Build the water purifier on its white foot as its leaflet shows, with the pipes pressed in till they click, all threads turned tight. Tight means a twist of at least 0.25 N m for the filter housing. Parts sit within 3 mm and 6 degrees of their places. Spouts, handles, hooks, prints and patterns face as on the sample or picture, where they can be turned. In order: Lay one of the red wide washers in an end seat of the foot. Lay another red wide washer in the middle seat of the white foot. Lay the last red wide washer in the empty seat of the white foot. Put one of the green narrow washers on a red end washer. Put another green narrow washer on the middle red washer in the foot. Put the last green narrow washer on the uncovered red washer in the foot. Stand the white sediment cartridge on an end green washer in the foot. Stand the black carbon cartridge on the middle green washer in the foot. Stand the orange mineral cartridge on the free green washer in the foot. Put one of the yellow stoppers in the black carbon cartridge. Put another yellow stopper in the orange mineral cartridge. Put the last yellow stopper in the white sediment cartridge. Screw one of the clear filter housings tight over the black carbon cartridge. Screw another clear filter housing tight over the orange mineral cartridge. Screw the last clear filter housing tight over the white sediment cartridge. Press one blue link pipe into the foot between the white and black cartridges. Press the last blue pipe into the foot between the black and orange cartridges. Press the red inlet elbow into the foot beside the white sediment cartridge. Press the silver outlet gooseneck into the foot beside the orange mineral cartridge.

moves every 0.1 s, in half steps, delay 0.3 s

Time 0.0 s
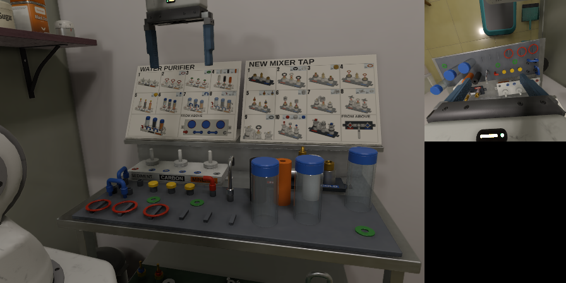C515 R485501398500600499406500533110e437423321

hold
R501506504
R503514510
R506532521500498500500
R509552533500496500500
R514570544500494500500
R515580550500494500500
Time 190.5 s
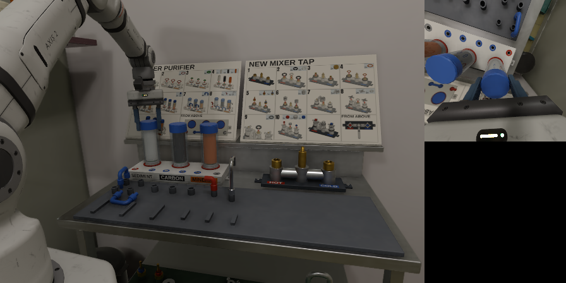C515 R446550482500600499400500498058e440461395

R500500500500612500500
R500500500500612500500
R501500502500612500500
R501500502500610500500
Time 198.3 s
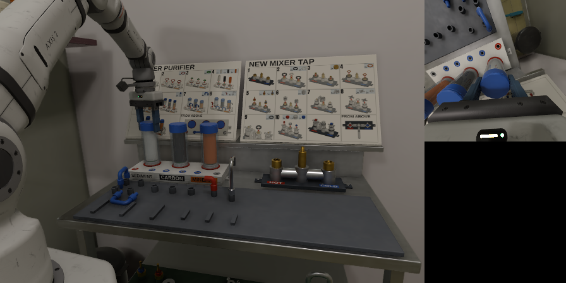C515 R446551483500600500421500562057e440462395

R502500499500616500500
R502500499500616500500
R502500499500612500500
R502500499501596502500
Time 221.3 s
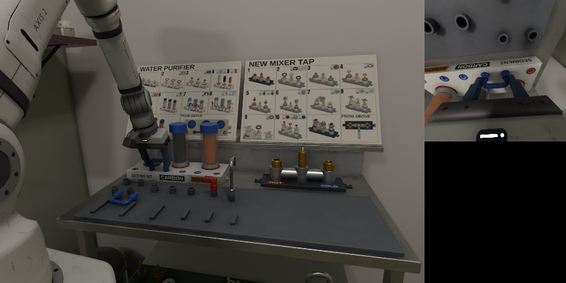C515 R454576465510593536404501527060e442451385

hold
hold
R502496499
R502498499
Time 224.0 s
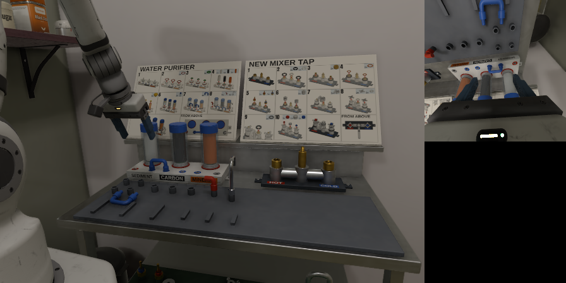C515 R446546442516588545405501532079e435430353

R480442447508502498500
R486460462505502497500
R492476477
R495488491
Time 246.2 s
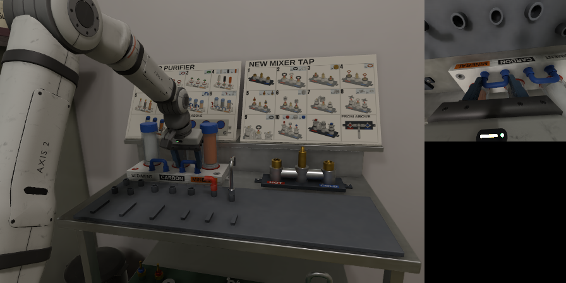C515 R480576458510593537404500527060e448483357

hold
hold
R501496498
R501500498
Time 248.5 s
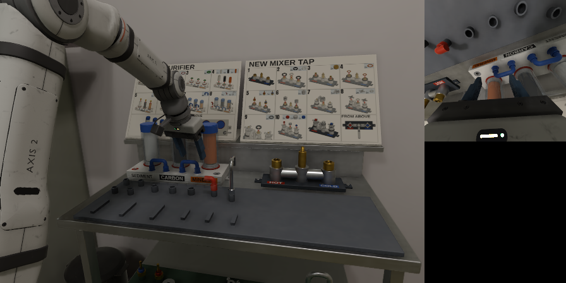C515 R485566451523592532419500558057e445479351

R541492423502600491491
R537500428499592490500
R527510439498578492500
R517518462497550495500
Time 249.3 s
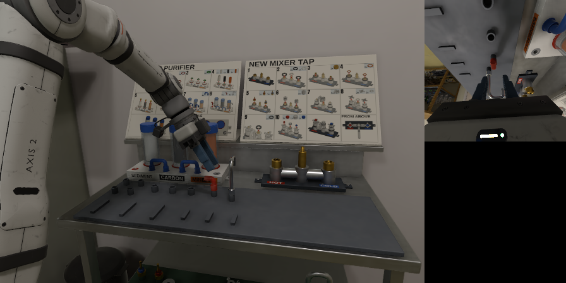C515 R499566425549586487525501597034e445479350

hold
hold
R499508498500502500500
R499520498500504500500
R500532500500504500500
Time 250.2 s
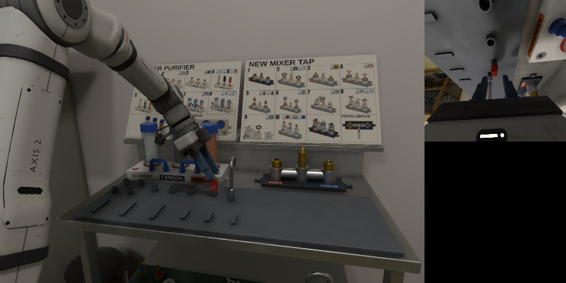C515 R499572425548586486527500596034e445480353

hold
R499500498
R500500500500500500467
R500500500
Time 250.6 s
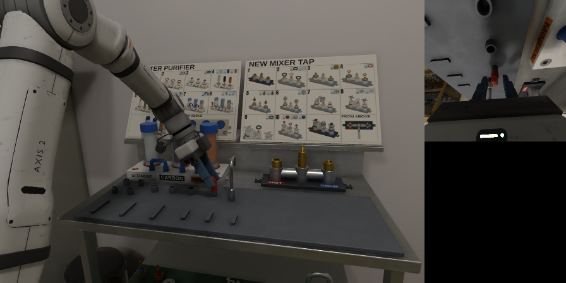C515 R499577425548586486527500596034e446481355

hold
hold
hold
hold
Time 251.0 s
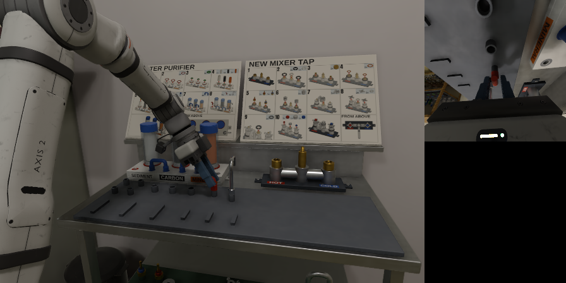C515 R499577424548586486527500596019e446481355

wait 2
R502490499
R500478500
R496460501
R488450507
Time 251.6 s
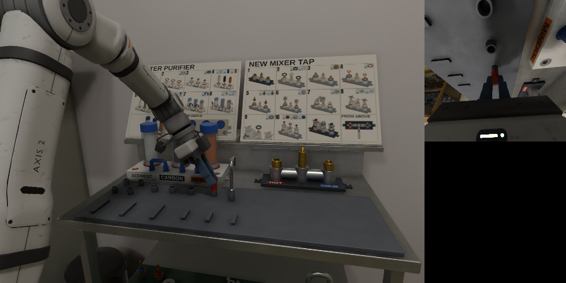C515 R499576424548586486527500596012e446481355

R464452526
R438462546
R417470561
R406474566
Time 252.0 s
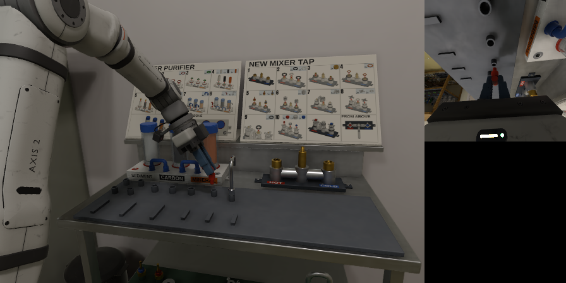C515 R497568426548586486527500596012e445480352

R405476569
R405476569500498500500
R404476567
R404474567
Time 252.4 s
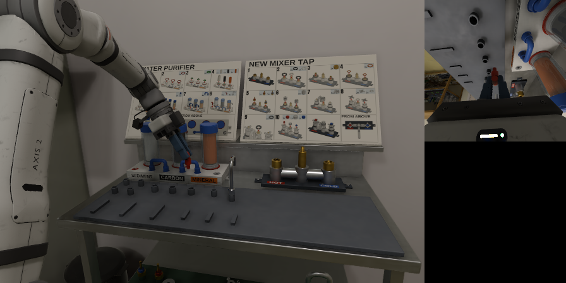C515 R479561439549586486527500596012e440482358

R406474568
R406478568501498502500
R405488569
R410504565
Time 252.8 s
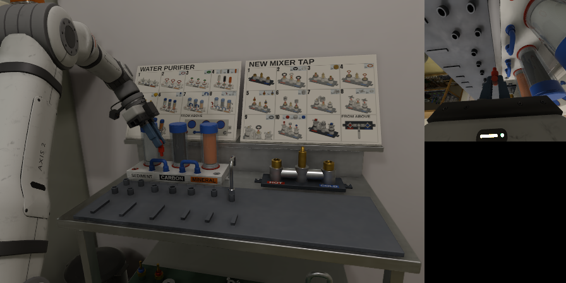C515 R458555454549586486527500596012e433488369

R429540552
R451568534
R476572517
R491560506
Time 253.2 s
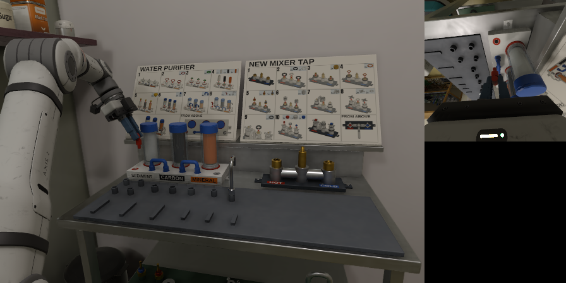C515 R439555468549586487526500597012e425498382

R500540500
R500520500
R500508500
hold
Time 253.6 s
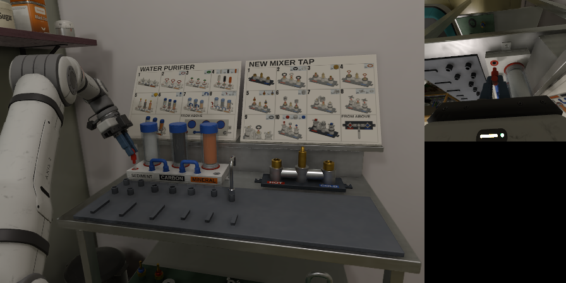C515 R434569471549586487526500597012e421505389

hold
hold
R500506500
R500514500
R500518500
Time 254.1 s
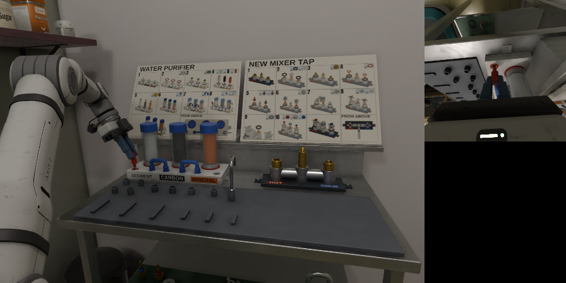C515 R434570471548586487526500597012e421505389

R500518500
R500522500
R500526500
hold
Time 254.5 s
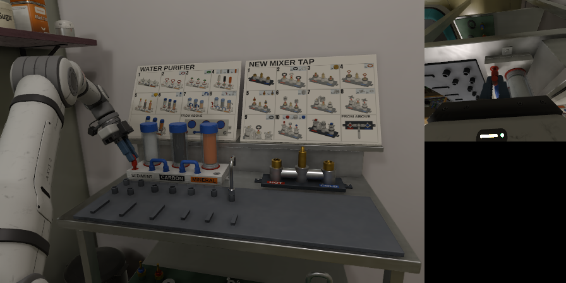C515 R434573471549586487526500597012e421505389

hold
hold
R500512500
R500518500
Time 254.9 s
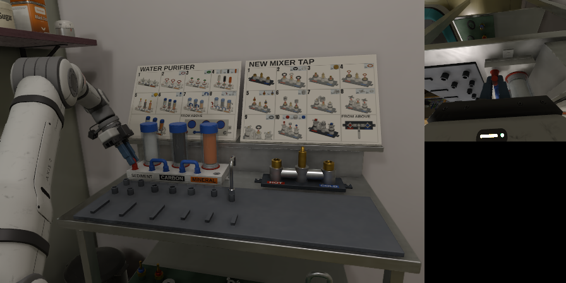C515 R434575471549586487526500597012e421506390

R500524500
R500530500
R501534502
R501538502
R501540502
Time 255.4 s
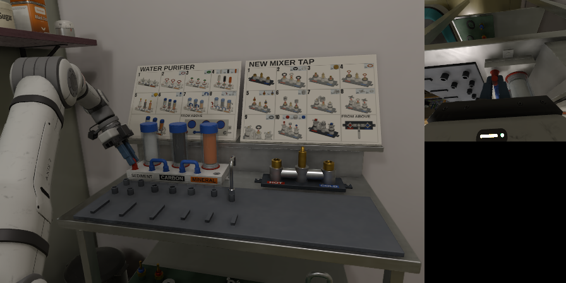C515 R434576471549586487526500597012e421506390

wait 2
R500534500
R500526500
R500516500
R500506500
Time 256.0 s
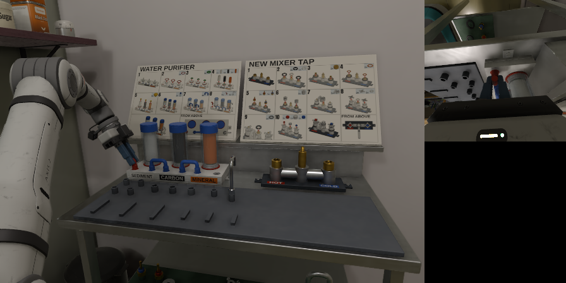C515 R434576471550586487526499597012e421506390

R500498500
R500492500
hold
hold
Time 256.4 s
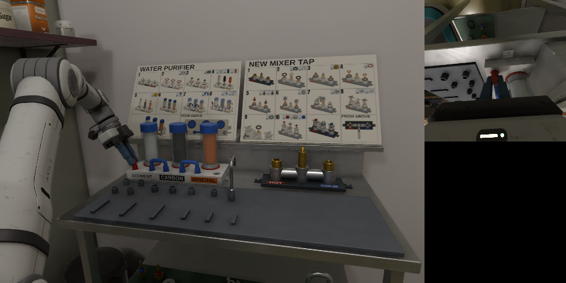C515 R434576471549586487526500597012e421506390

R500496500
R500500500
hold
hold
R500500500500500500515
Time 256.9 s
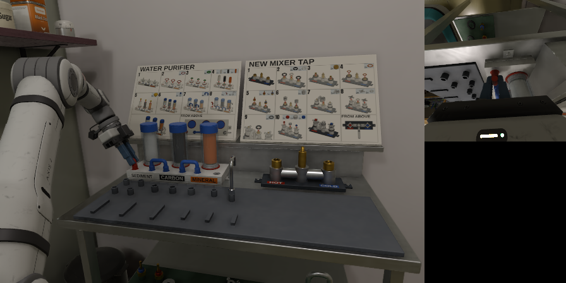C515 R434576471549586487526500597012e421506389

hold
hold
hold
hold
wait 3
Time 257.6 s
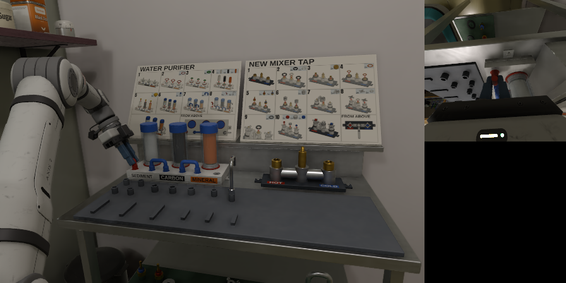C515 R434576471549586487526500597016e421506390

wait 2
R500488500
R500472500
R500444500
R500422500
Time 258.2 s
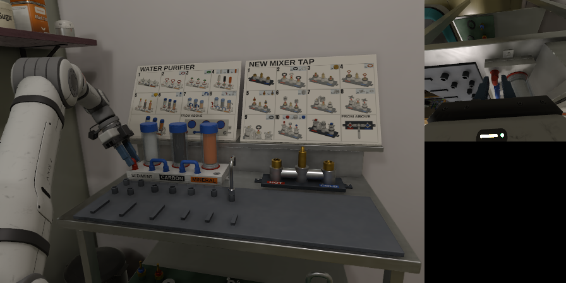C515 R434576471549586487526500597027e421506390

R499408498
R503402497500498500500
R516402490501490504500
R532412481502482506500
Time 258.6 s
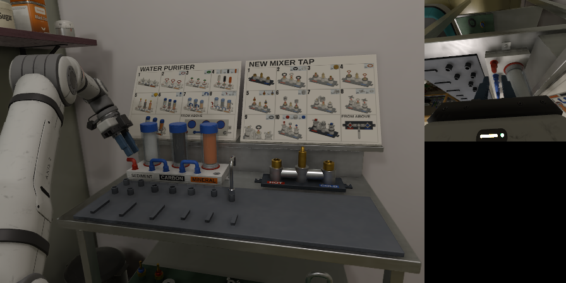C515 R434565471549586487526500597027e421504388

R559438464501468510500
R576468451500454515500
R588490441501448518500
R590506441499446519500
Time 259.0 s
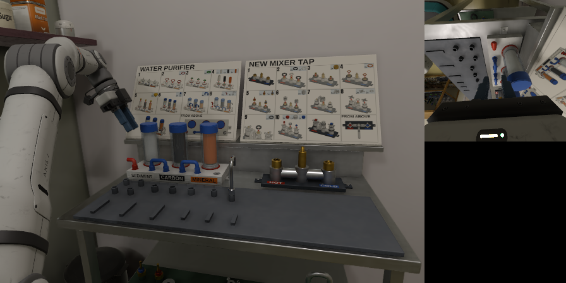C515 R437545469547588491519500598027e424499383

R590514441496444518500
R590514441494444518500
R589512439494446516500
R589514439491446515503
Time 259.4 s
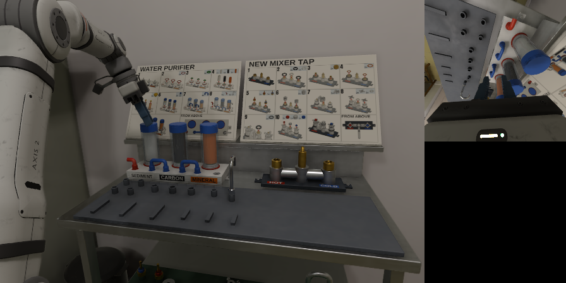C515 R455542458537593506483501598027e434484362

R588514435490444515500
R590514435487444514500
R590514435487446512500
R590514435484446510500
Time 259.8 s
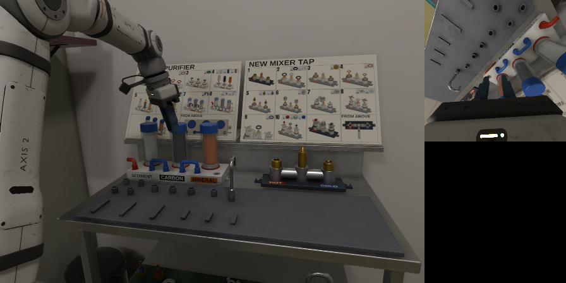C515 R474545445520597513445500584027e441478347

R592512432484444508500
R588514435483446507500
R573518447486456504500
R552524463488468503500
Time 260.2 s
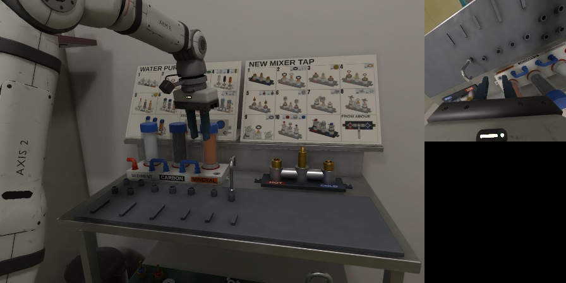C515 R494548431505599508417500555030e448478344

R528524480494482500500
R511520493498494499500
R499510498
hold
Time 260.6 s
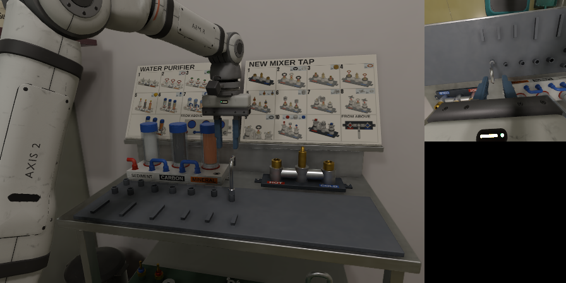C515 R509552419499600499403499525030e455480346

R500502500
R500500500
hold
hold
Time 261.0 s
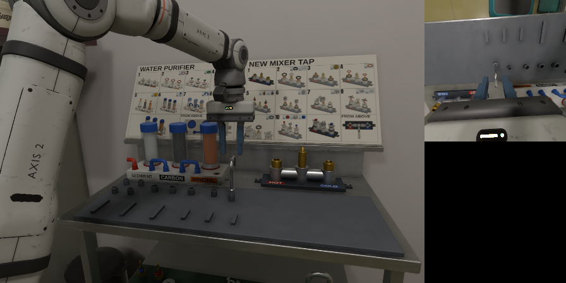C515 R510555418500600498403500523030e456480346

R500510500
R500522500
R500536500
R500540500
R500536500
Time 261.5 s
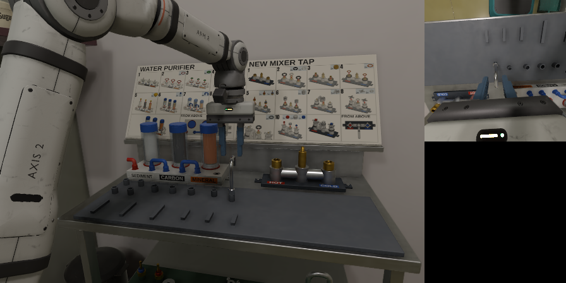C515 R510556418500600498403500523030e456480346

R500528500
R500516500
hold
hold
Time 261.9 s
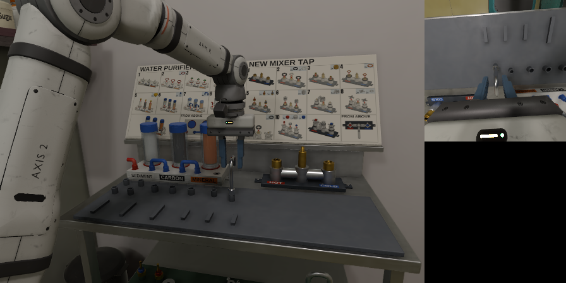C515 R510564418500600498403500523030e457481347

R500498500500500500470
hold
hold
hold
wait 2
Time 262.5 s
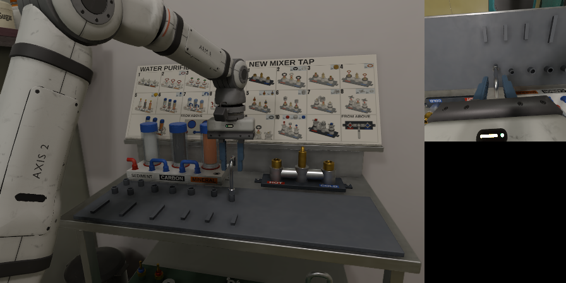C515 R510565418500600498403500523028e458481348

R500500500
hold
hold
R499498498502500499500
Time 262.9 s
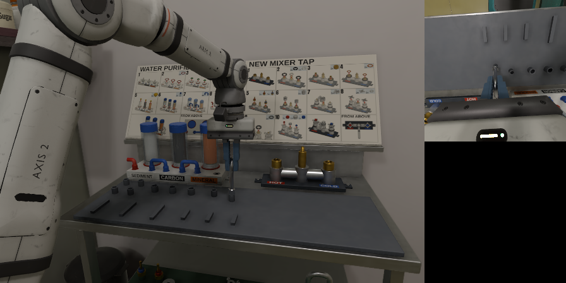C515 R510565418500600498403500523009e458481348

hold
R499494498502500499500
R499492498
R499486498
R500484500
R500482500
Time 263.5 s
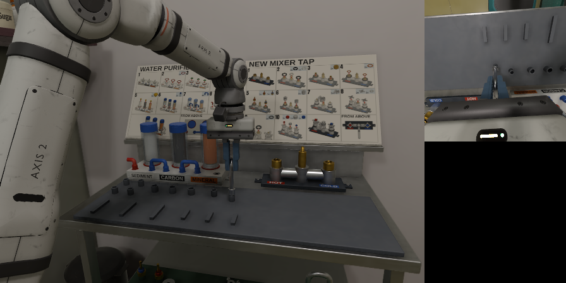C515 R510565418500600499403500523009e457480347

R500482500
R500488500
R500494500
hold
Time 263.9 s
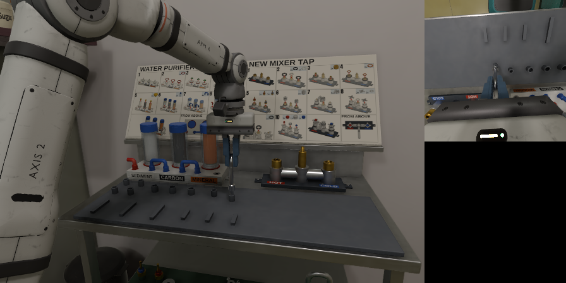C515 R510562418500600499403500523009e457480346

hold
hold
R500488500500502500500
R498474507500510500500
R493470529500536500500
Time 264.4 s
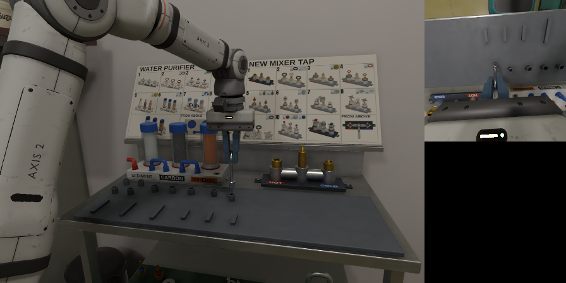C515 R510560418500600499403500523009e456480346

R489474551500566500500
R485486566500588500500
R484496573500598500500
R483502575502600499500
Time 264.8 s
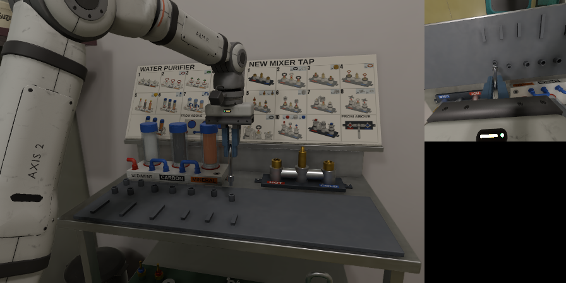C515 R510556421500600499406500534009e456480347

R483502575502600499500
R484500573502600499500
R484504571501596502500
R488514557501576502500
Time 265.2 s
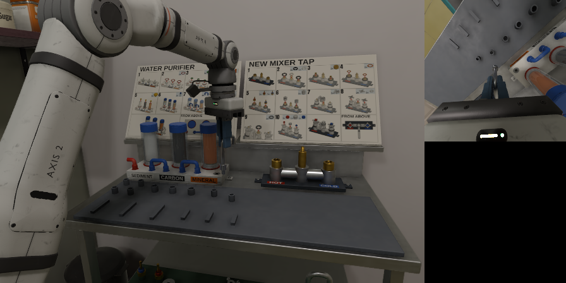C515 R506554436501600499449501586009e459485357

R491522537502552499500
R496522518502528499500
R497514505
R500506500
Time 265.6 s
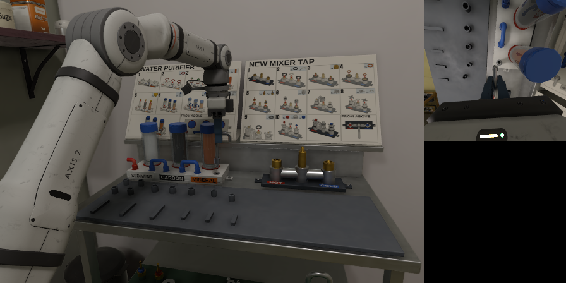C515 R503556451500600499518501598009e461493369

hold
R500500500
hold
hold
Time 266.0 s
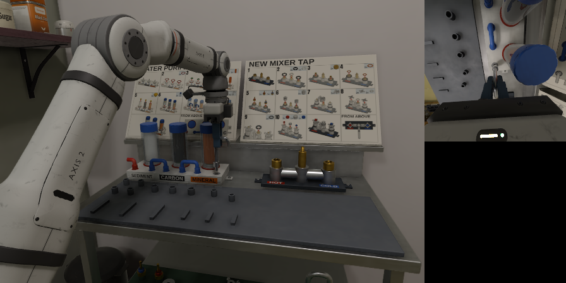C515 R503559453500600500526500597009e461493370

hold
R499506498
R499514498
R500518500
R500518500
R500518500
R500518500
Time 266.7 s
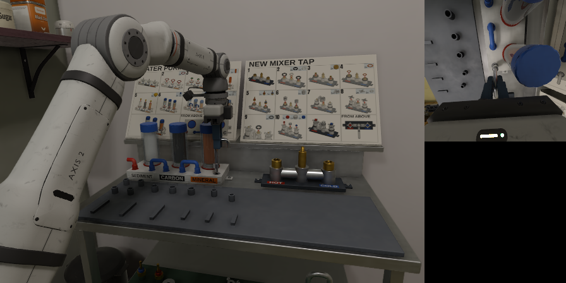C515 R503561453500600500526500597009e461493370

R500510500
R500504500
hold
hold
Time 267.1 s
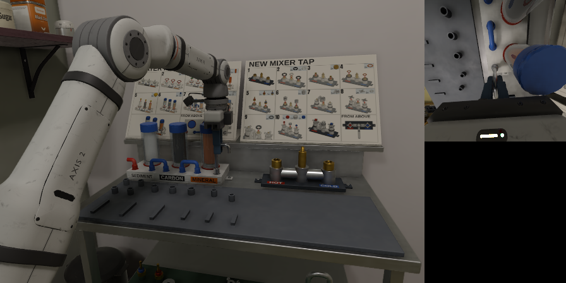C515 R503565453500600499526500597009e461493371

R500510500
R500516500
R500522500
R500530500
R501536502
R501538502
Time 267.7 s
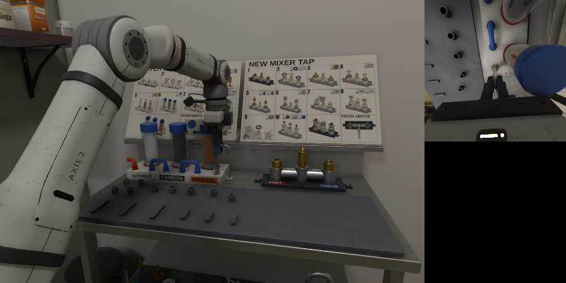C515 R502565452500600500526500597009e461493371

R501540502
hold
hold
R501534502
